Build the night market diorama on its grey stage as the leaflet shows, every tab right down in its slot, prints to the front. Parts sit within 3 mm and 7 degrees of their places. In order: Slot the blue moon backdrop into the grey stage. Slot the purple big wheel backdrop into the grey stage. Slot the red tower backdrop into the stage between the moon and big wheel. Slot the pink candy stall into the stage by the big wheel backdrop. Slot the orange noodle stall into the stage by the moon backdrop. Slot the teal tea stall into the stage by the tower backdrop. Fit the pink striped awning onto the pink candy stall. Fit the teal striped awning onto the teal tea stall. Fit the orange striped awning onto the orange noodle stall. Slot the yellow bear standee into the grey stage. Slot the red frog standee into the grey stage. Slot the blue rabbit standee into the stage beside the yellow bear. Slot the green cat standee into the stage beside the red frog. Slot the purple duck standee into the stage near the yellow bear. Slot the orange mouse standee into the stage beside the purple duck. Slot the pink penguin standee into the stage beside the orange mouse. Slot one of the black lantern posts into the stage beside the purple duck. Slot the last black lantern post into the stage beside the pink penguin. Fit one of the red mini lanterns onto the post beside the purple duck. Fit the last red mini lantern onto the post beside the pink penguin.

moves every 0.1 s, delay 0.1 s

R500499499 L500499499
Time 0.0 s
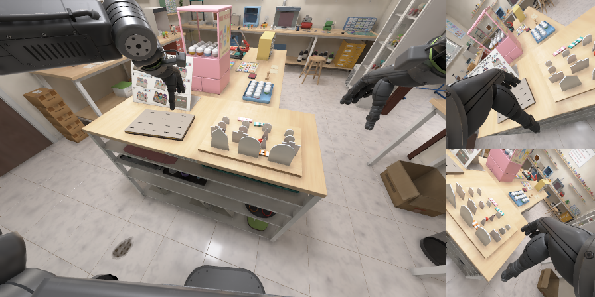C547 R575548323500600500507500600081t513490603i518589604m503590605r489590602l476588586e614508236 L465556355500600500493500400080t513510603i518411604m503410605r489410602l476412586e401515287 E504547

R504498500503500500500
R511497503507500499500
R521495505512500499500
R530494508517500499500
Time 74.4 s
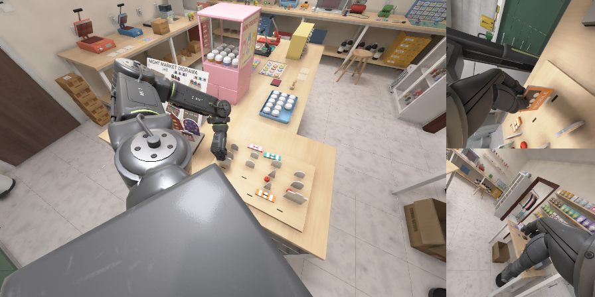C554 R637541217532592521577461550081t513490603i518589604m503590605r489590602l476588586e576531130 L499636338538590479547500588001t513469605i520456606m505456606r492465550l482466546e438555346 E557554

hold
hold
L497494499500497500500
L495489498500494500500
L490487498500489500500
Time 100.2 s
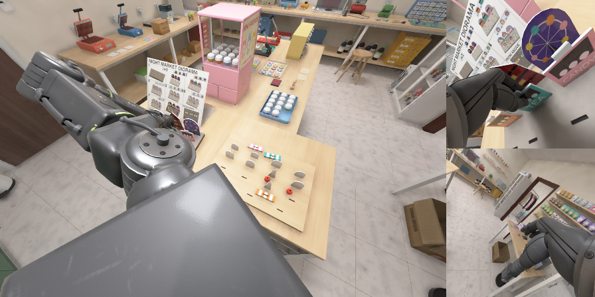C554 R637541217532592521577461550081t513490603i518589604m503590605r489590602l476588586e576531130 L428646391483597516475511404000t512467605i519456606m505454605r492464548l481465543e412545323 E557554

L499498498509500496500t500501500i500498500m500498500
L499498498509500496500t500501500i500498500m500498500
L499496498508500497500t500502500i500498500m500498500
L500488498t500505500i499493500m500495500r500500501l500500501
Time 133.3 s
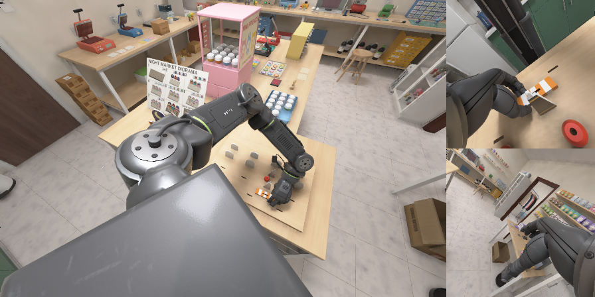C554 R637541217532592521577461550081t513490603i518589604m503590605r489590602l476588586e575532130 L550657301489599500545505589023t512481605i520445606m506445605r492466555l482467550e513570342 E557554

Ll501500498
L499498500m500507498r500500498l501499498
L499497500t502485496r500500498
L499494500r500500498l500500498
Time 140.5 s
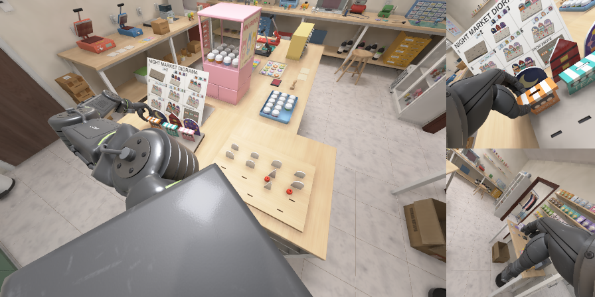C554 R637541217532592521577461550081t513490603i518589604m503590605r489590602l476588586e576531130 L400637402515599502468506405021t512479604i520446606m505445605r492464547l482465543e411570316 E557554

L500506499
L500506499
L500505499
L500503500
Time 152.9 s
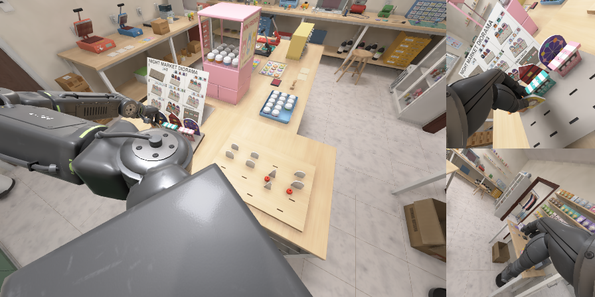C554 R637541217532592521577461550081t513490603i518589604m503590605r489590602l476588586e576531130 L416628381487599506468502405000t512469605i520458606m505455605r492465550l483466546e401545296 E557554

L492535503501494501500
L498527501
L500517500500498501500
L501509500
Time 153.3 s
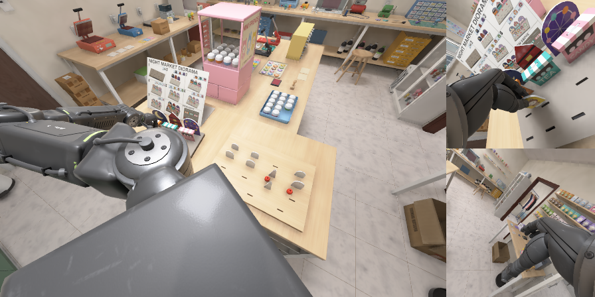C554 R637541217532592521577461550081t513490603i518589604m503590605r489590602l476588586e576531130 L413639382486599506475502403000t512469605i520458606m505455605r492465550l483466546e401555297 E557554

hold
hold
hold
L500500500
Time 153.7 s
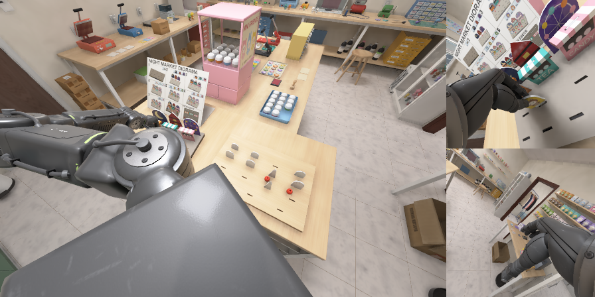C554 R637541217532592521577461550081t513490603i518589604m503590605r489590602l476588586e576531130 L413641382486599506476502403000t512469605i520458606m505455605r492465550l483466546e401556297 E557554

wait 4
L501500499m500504498r499500499l500499499
hold
hold
hold
L501502500501499499500
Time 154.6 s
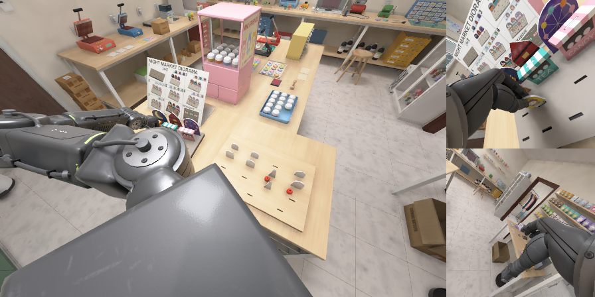C554 R637541217532592521577461550081t513490603i518589604m503590605r489590602l476588586e576531130 L413641382486599506476502403000t512469605i520458606m505456605r491465549l482465545e401556297 E557554

L502504500502499499500
L502506499
L501506499
L500507500
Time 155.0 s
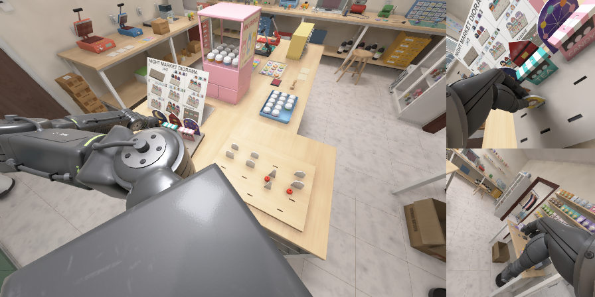C554 R637541217532592521577461550081t513490603i518589604m503590605r489590602l476588586e576531130 L414643382486599507477504403000t512469605i520458606m505456605r491465549l482465545e401559296 E557554

L500507500
L500507500
L500506500
L500505500
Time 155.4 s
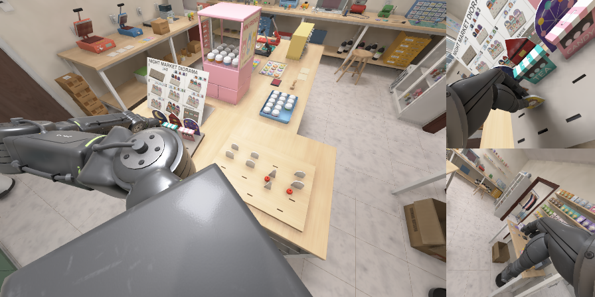C554 R637541217532592521577461550081t513490603i518589604m503590605r489590602l476588586e576531130 L413645382486599507477504403000t512469605i520458606m505456605r491465549l482465545e401561296 E557554

L500504499
hold
hold
L500501500
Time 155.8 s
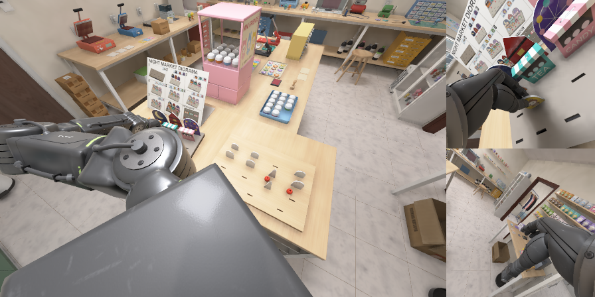C554 R637541217532592521577461550081t513490603i518589604m503590605r489590602l476588586e576531130 L413646382486599507477504403000t512469605i520458606m505456605r491465549l482465545e401562296 E557554

hold
hold
hold
L500500499504500499500t501496499i499502499m500502499
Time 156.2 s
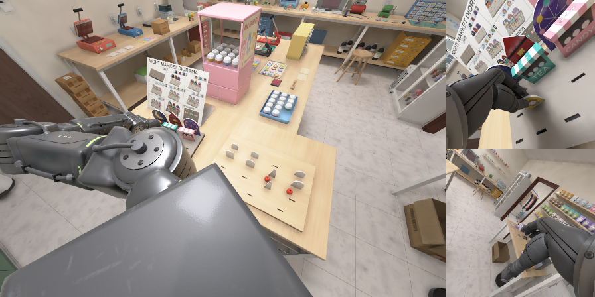C554 R637541217532592521577461550081t513490603i518589604m503590605r489590602l476588586e576531130 L413646382486599507477504403000t512469605i520458606m505456605r491465549l482465545e401562296 E557554

L500500498508500497500t501500500i500499500m500501500
L500499497512500495500t500501500m500499500
L499499497514500494500t500502500i500498500m500498500
L499498498515500495500t500502500i500498500m500497500e501519476
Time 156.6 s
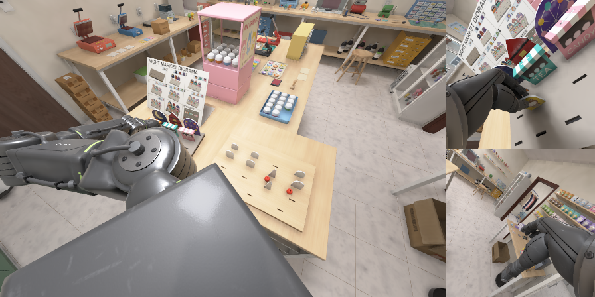C554 R637541217532592521577461550081t513490603i518589604m503590605r489590602l476588586e576531130 L413646382489598516477513404002t512471605i520457606m505455605r491465549l482465545e401565292 E557554

L499496498514500495500t500503500i500497500m500497500e500509483
L500489498510500496500t501507500i500489500m500492500r500500502l500500501e498496490
L502483498t501511499i500489499m500487500e496485495
L505478497502501499500t501508499i500487500l501502503
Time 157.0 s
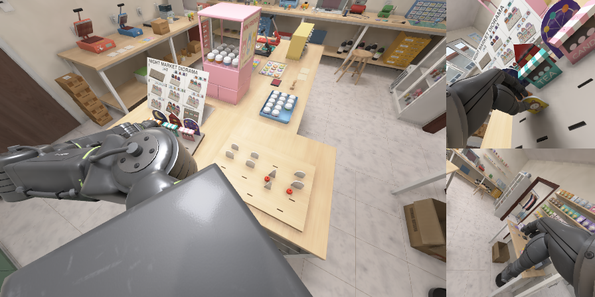C554 R637541217532592521577461550081t513490603i518589604m503590605r489590602l476588586e576531130 L413643382495595530478528406018t512478605i520448605m505446605r491465551l482465546e400568285 E557554

L510476494500503500500r500500502l501502503
L525472489499510501500l500501503
L543468483498518502500r500500502
L559468480498527503500
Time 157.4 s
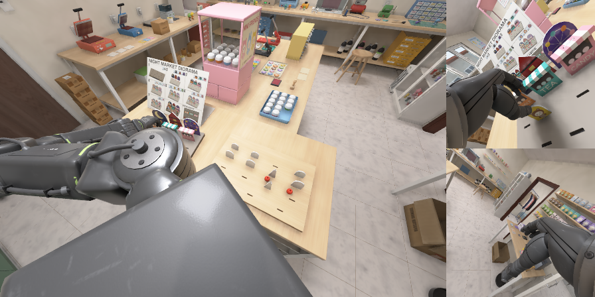C554 R637540217533592521577461550081t513490603i518589604m503590605r489590602l476588586e576530130 L420634379496595530470527409029t513482604i520440606m505440605r491465553l482467549e399558285 E557554

L568473479497534503500r500500502l500500501
L570480480496539504500
L568487481496542505500
L564493482497543506500r500501501
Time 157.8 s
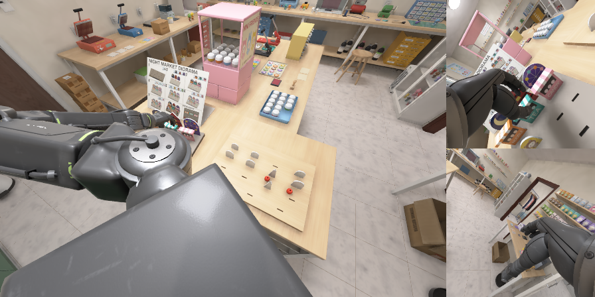C554 R637541217532592521577461550081t513490603i518589604m503590605r489590602l476588586e576531130 L442626373502596527436522427030t513482604i520440606m505440605r491465555l482467550e400541294 E557554

L560497483497544506500l501500500e521467550
L555500484498544506500e525475552
L550502485498544506500
L545503486499544506500
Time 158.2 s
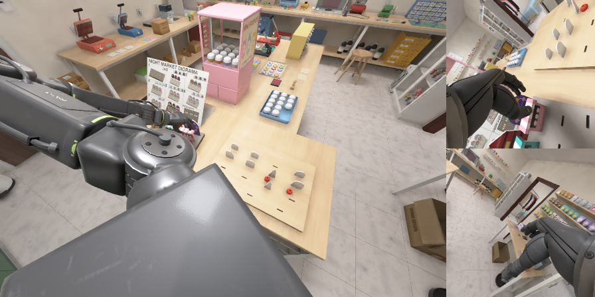C554 R637541217533592521577461550081t513490603i518589604m503590605r489590602l476588586e576531130 L458625368506597523410516460030t513482604i520440606m505440605r492466555l482467550e405533306 E557554

L541504487500544506500
L538505488501543506500
L535505489502543506500
L533506489503543505500
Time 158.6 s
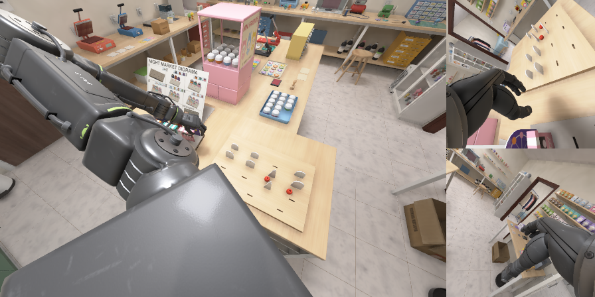C554 R637541217532592521577461550081t513490603i518589604m503590605r489590602l476588586e576531130 L473627364510598519401508513030t513482604i520440606m505440605r492466555l482467550e418528324 E557554

L530506489504543505500
L528506490504543504500
L526505491505543504500e519514523
L525505491505542504500
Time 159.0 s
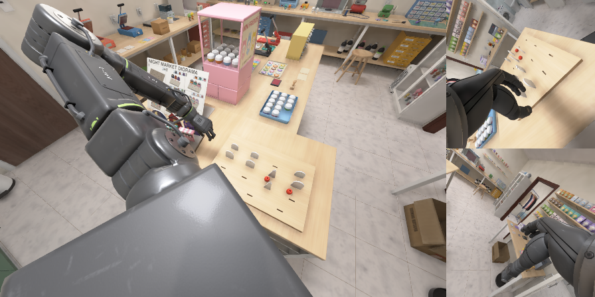C554 R637541217532592521577461550081t513490603i518589604m503590605r489590602l476588586e576531130 L482629361514597518415502553030t513482604i520440606m505440605r492466555l482467550e424529332 E557554

L523505492506542503500
L522505492506542502500
L522505492506542501500
L522505492507543501500
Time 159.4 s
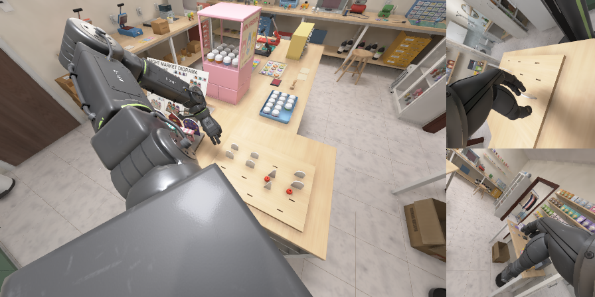C554 R637541217532592521577461550081t513490603i518589604m503590605r489590602l476588586e576531130 L491631358520597516455494589030t513482604i520440606m505440605r492466555l482467550e431537340 E557554

L521506492507543500500
L521506492507542499500
L521507493507542498500
L523509492506542497500
